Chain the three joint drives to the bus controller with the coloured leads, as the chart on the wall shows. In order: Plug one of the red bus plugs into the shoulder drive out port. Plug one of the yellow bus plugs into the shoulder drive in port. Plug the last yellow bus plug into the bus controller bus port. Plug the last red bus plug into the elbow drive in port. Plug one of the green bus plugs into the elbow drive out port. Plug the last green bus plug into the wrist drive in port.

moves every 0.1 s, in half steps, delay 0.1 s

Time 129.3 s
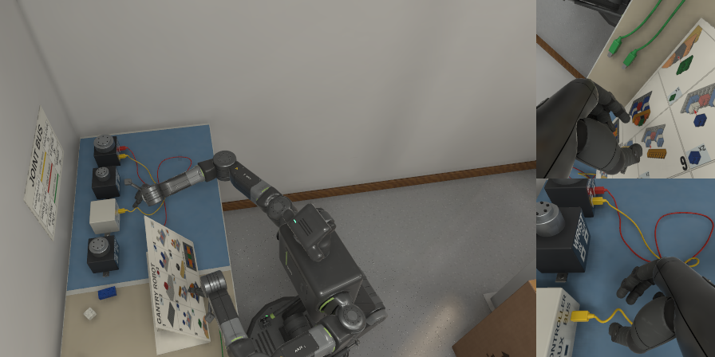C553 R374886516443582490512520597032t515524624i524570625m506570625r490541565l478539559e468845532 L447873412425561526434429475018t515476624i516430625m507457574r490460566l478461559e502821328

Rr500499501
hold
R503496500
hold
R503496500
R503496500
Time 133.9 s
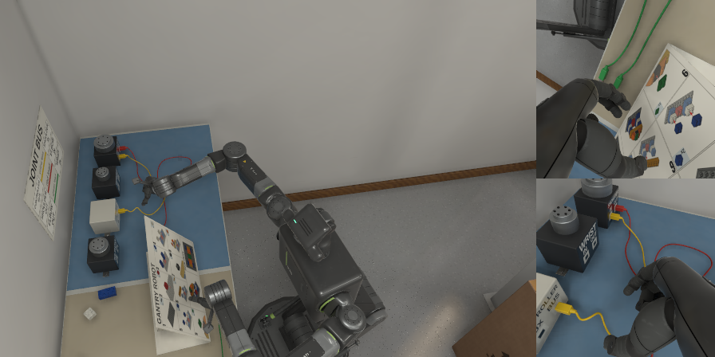C553 R384879518454587486483507598036t515510624i515578625m506543575r490540566l479539560e477840540 L453870399428561533434425495058t515489624i523415625m506417625r490460566l478461559e508819320

R526482494515464493500t500510500i500495500 L523484447485522504500t500490500i500512500m500511500
R524486491516464492500t500509500i500495500 L525484445487522506500t500501500i500501500m500501500
R521488488516464492500t500501500i500495499 L524484444488522505500t501493499i500504499m500503499r500499498l501500499
R518490485516464492500t501512497i502482495m500500498r500500498l500500498 L523486447488524505500t500499500i500504500m500502500r500499500l500500501
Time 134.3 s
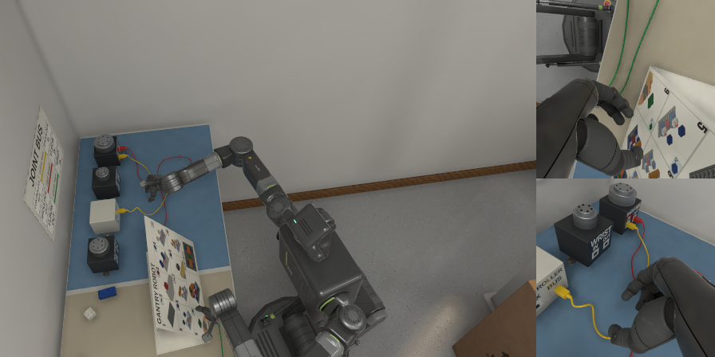C553 R389876517463592485459498591019t515523624i515571626m506543574r490540566l479539560e483837544 L457867389431561539438423513040t515480624i523425625m506427625r490460566l478461559e515818313

R517494483515464493500t500502500i500498500m500501500r501500500l500500499 L523486447485524504500t500497500i500504500
R517496483515464493500t501509499i501494499m500500499r500500499 L523486447485522504500t499499501i500503501r500500501e538490474
R516494482515464493500t502517495i502488496m500500497r500501498l500500498 L523484447487522506500t500493499i500502500m500502500l500500499e542490473
R517494480516464492500t500500501i499502500m500500501r500500501l500500501 L523484447487524506500t500499500i500501500m501500500l501500500e542490475
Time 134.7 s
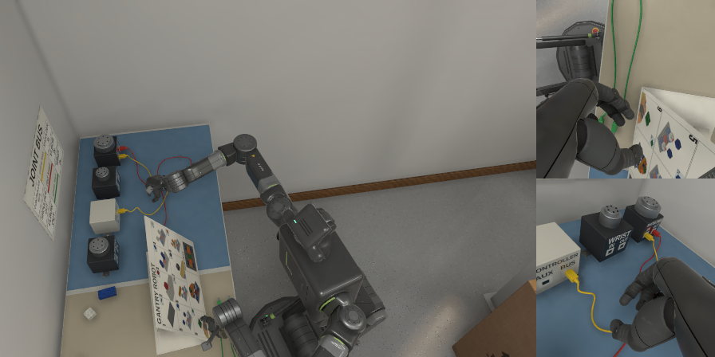C553 R392876514471595487438492578009t516529624i516562624m506544573r490540565l479539559e487836546 L462864379436563544444423529033t515477624i523429626m506430625r490459566l478461560e523817307

R517494480515466490500t499493501i498509502 L522486445485524504500
R516494482514466491500m500500502r500500502 L522486445487522503500m500499500
R516496482515464493500t499494501m500500501 L522486445488522505500
R516496482516464492500 L523484447487522506500
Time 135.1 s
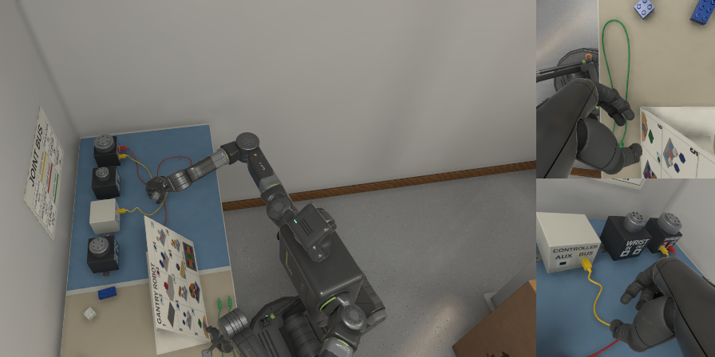C553 R396875510480598491420489559014t515527624i515567625m506544574r490540566l478539560e489834547 L466862368441565548452424545031t515476624i523430625m507430625r490459566l479461560e532816302

R517496480516464492500 L523484447487524506500
R516496479516464492500 L522484445485524504500
R517496480515464493500 L522486445485522504500
R517496480514464491500 L523486447487522506500
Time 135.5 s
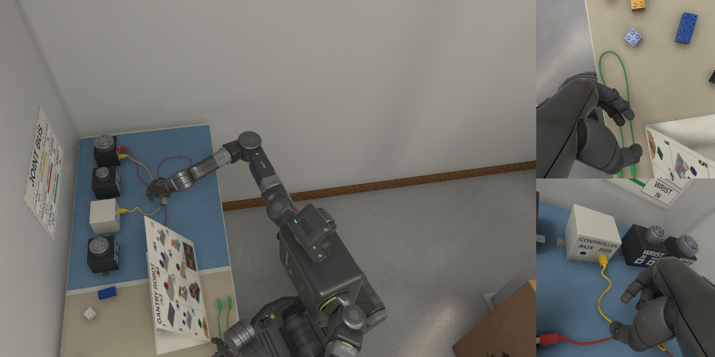C553 R399875507487599498408488536015t515526624i515567625m506544575r490541566l478539560e491833547 L470859358447568551464427558031t515476624i523430625m506430625r490459566l479461560e541817297

R517496480514464491500 L523486447487524506500
R517494480516464492500 L523484447488524505500
R517496480516464492500 L522484445487522503500
R516496479516466492500 L520484446487522506500
